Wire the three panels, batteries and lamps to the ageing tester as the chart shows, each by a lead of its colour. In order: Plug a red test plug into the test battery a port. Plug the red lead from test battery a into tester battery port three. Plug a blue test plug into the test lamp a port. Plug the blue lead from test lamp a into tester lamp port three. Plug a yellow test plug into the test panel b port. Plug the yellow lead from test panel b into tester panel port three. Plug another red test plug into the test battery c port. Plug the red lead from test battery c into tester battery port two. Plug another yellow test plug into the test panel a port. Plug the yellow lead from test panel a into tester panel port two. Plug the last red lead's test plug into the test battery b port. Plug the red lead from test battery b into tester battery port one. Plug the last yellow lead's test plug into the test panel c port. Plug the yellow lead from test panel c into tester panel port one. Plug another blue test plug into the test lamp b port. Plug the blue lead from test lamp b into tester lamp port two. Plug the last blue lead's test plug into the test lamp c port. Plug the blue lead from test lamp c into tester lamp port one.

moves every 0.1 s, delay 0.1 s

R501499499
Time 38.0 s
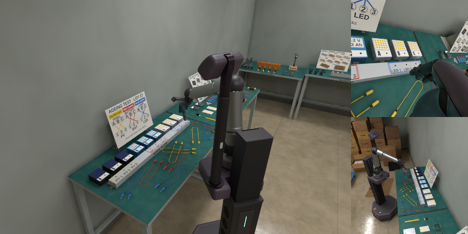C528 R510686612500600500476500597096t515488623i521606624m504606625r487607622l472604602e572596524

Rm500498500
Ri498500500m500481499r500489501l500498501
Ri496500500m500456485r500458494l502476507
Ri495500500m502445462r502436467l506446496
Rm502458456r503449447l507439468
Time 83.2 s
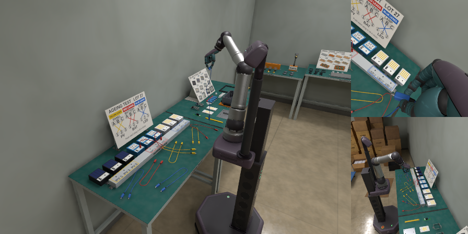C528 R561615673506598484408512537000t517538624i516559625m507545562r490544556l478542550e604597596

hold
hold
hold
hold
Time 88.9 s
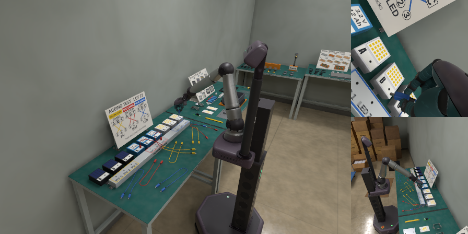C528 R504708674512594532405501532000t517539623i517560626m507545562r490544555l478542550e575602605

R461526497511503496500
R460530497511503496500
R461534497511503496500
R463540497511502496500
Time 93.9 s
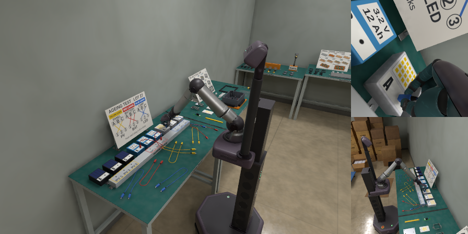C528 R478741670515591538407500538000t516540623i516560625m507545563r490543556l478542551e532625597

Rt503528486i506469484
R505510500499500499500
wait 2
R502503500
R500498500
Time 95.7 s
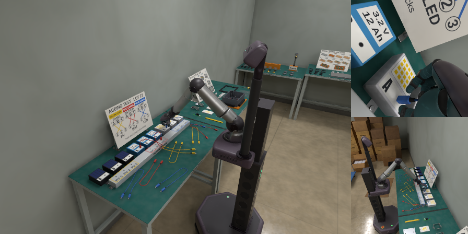C528 R477740669516591538407500538012t515528624i515567625m506543570r490541561l479540555e532624596

R493461480m500500502r500500502l500500502
R497450482
R506441482m500500502r500500502l500500502
R516439480r500500502
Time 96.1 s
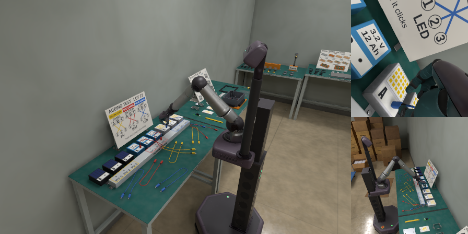C528 R475729662516591538407500538012t515528624i515566626m506543572r490540563l478539557e536618589

R528447474r500500502l501500502
R536459468
R540475465r500500501
R537488467
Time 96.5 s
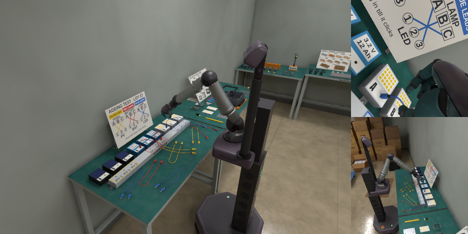C528 R483711655515591538407500538012t515528624i515566626m506543574r490540565l479539559e550606580

R530496474
R521500482
R512500490
hold
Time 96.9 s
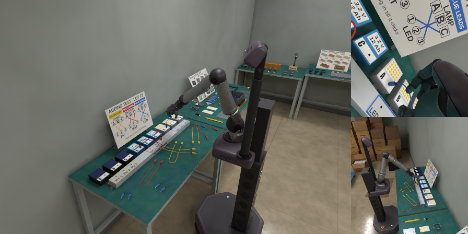C528 R493708646515591538407500538012t515528624i515566626m506543574r490540566l479539560e559601572

hold
R502500500
hold
hold
B501496500
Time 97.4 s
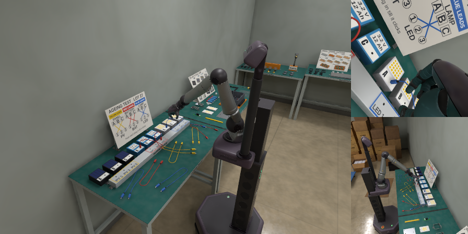C528 R495708645516591538407500538012t515528624i515566626m506543574r490540566l479539560e560601571

B504485499
B508469498
B511455497
B513449496
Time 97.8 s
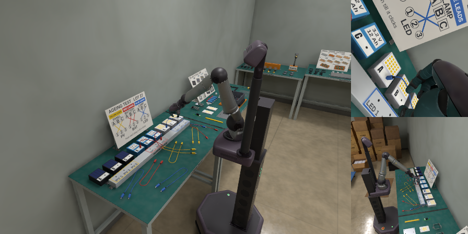C528 R498708653516591538408500538012t515528624i515566626m506543574r490540566l479539560e562601577

B513451496
B510460497
B506475499
hold
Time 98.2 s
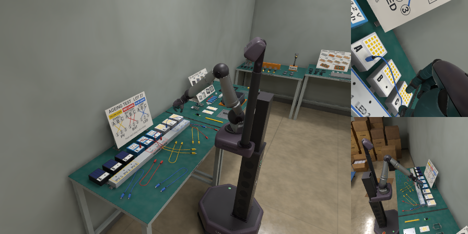C528 R504708675516591537408501539012t515528624i515566626m506543574r490540566l479539560e568601598

hold
hold
hold
hold
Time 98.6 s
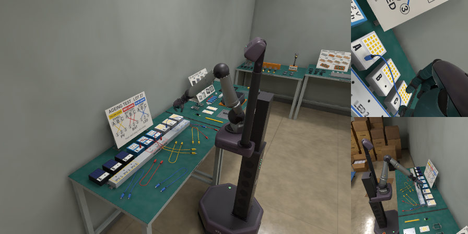C528 R504708674516591537408500539012t515528624i515566626m506543574r490540566l479539560e569601600

hold
hold
hold
R504500501498497501500
R507501503495494502500
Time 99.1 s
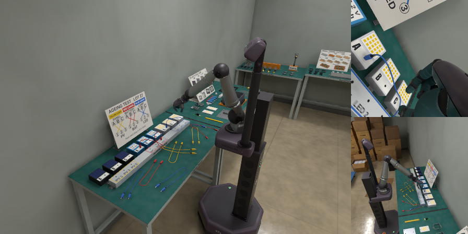C528 R504708674516591537408501539012t515528624i515566626m506543574r490540566l479539560e569601600

R510500504494491503500
R511499505494491503500
R510497504494491502500
R509498504494491502500e531497534
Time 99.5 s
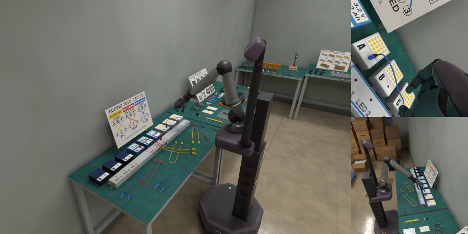C528 R507709676512594533405501531012t515528624i515566626m506543574r490540566l479539560e577599611

R509497504494491502500e531499532
R510498504494491502500e530501530
R510498504494491502500e530502529
R510498505494491502500e527504528
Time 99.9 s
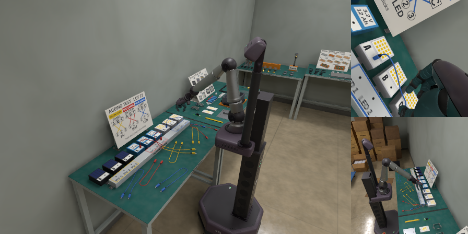C528 R509709677508595529403501523012t515528624i515566626m506543574r490540566l479539560e586598622

R510498505494491502500e526505526
R515499508491488502500e530508531
R522499511487483502500e534512536
R529498515483478502500e536516541
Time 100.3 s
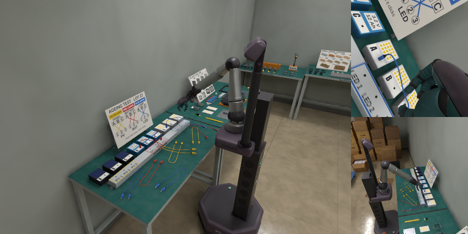C528 R512709678504598521401502511012t515528624i515566626m506543574r490540566l479539560e594600631

R534498518480473501500
R539498520477468500500
R542500522476465497500
R544502523475464494500
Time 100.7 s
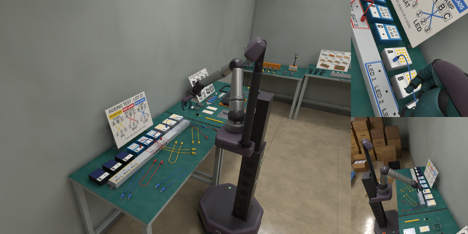C528 R521708683501600502402501482012t515528624i515566626m506543574r490540566l479539560e604606646

R545510523476464490500
R544520522476464487500
R542535520478464484500
R540548518480464481500
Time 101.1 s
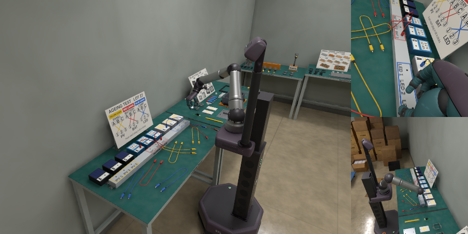C528 R535710691514597478417499445012t515528624i515566626m506543574r490540566l479539560e604620665

R533557515483466480500
R526561511486469481500
R517560506490477485500
R510556502494485489500
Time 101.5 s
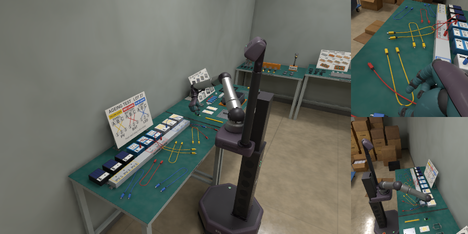C528 R546724696539587470440499420012t515528624i515566626m506543574r490540566l479539560e591643680

R505544500
R502531499
R501517499
hold
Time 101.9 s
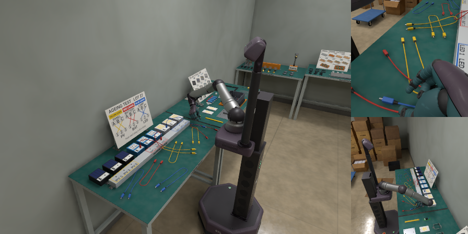C528 R550742698553580472454499411012t515528624i515566626m506543574r490540566l479539560e583656684

hold
hold
R500500499
hold
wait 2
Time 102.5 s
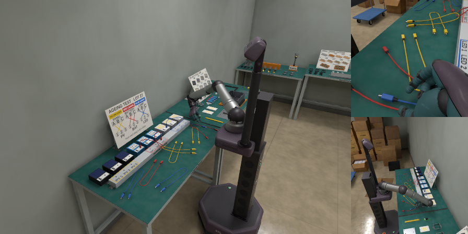C528 R550744698554580473455500411012t515528624i515566626m506543574r490540566l479539560e583658684

R500499498
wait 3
R506506493500499500500t501494501i500505500
R512512487500498500500
R517518482500497501500
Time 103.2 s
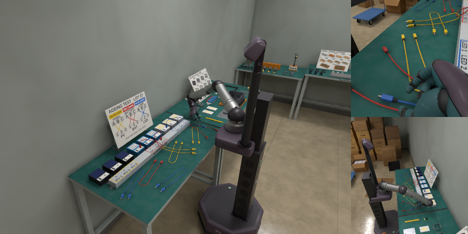C528 R550744697554580473455500411013t515527624i515567626m506543574r490540566l479539560e583658684

R518519481501497501500t500498500
R515518484
R512516489
R508514494
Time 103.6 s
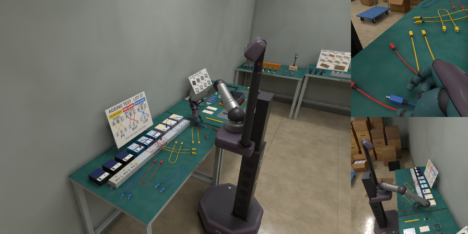C528 R556750692554580475458500409020t515522625i515571626m506543574r490540566l479539560e586656684

R505511497t500506500i500495500
R503508498
R502506499i500495500
R502506499t499506500i500494500
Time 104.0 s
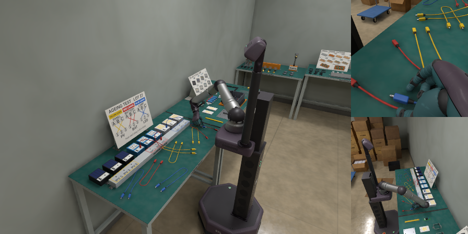C528 R557753691554580475458500409018t516524625i515570626m506543574r490540566l479539560e587657685

Ri499494500
Rt498506499i499493499
Rt498506499i500492499
Rt498505499i500491499
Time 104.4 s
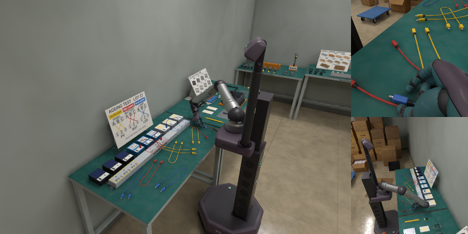C528 R557753691554580474458499409011t517529625i516568626m506543574r490540566l479539560e587658685

Rt498504500i500492499
Rt499503500i500491499
Rt499504500i500490499
Rt499504500
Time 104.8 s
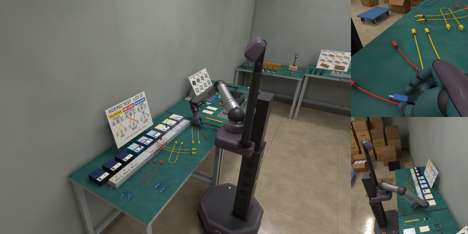C528 R557753690554580474458499409006t516533624i516567627m506543574r490540566l479539560e587658685

Rt498505500i500488499
R504503501t499505500i500487498
R504499501t499505500i501486498
R504492501t499506500i501485497
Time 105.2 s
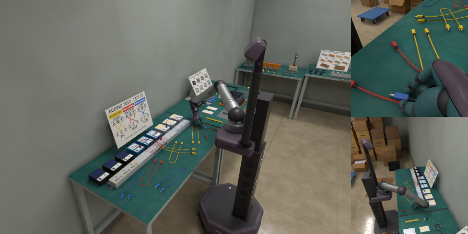C528 R557753690554580474458498409001t516538625i516564628m506543574r490540566l479539560e587658685

R503485500t500506498i502486496
R502478499t501514495i503481494m500500498r500500498l500500498
R500475499t501515495m500500497r500500497
R500481499t501513496i502485496m500500497l501500497
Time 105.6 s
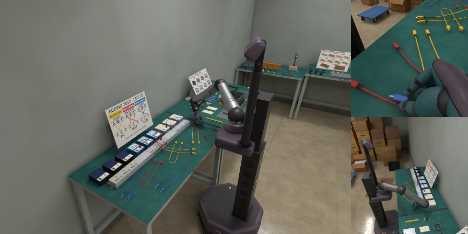C528 R558750691554580475458500409000t515536626i516558627m506543573r490540566l479539559e588654684

Rm500500497r500500497
Rt501513496m500500497r500500497l501500497
Rm500500497
Rm500500497r500500497l500500498
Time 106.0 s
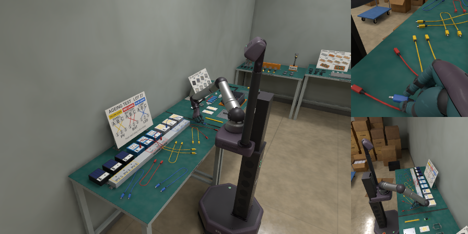C528 R558745691554580475458500409000t514536626i517557627m506543569r490540562l480539556e588651683

hold
R500495499m500501498r499501498l500501498
R499487499501499501500
R495472500503497506500
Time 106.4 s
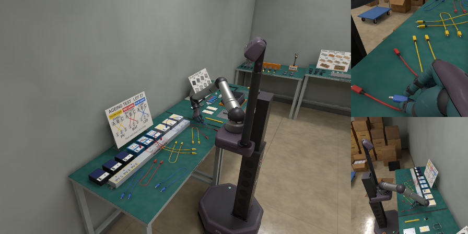C528 R558745691554580475458500409000t514536626i517557627m506543566r490540559l479539554e588651683

R488456500506493513500m500501499r500501499l500501499
R478444502509489520500
R467441503510485526500
R459451504510483529500r500501499
